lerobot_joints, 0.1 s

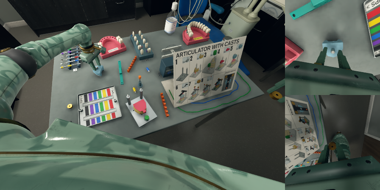R joints 106 71 -91 123 -121 120 -118, 364 -316 310, 0 0 -100, -77 -64 0, 23. L joints 62 46 -67 59 100 -94 -60, 525 427 61, -1 1 -100, -99 16 1, 34. Torso joints 432. Base. Head 15 60. Camera 102 17 592, 48 13 -87, 26 -97 0
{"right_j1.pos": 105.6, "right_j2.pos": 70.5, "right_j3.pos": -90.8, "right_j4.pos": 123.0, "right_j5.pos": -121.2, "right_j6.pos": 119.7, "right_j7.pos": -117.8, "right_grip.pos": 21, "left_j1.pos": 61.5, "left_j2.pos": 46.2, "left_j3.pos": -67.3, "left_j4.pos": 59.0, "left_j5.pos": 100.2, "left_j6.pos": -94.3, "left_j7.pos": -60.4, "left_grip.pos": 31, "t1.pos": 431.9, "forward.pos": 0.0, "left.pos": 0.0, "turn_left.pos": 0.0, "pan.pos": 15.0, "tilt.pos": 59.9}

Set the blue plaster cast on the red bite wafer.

{"right_j1.pos": 105.6, "right_j2.pos": 70.5, "right_j3.pos": -90.8, "right_j4.pos": 123.0, "right_j5.pos": -121.2, "right_j6.pos": 119.7, "right_j7.pos": -117.8, "right_grip.pos": 14, "left_j1.pos": 61.0, "left_j2.pos": 45.9, "left_j3.pos": -67.2, "left_j4.pos": 58.3, "left_j5.pos": 99.5, "left_j6.pos": -93.5, "left_j7.pos": -61.1, "left_grip.pos": 31, "t1.pos": 431.9, "forward.pos": 0.1, "left.pos": 0.0, "turn_left.pos": 0.0, "pan.pos": 15.0, "tilt.pos": 59.9}
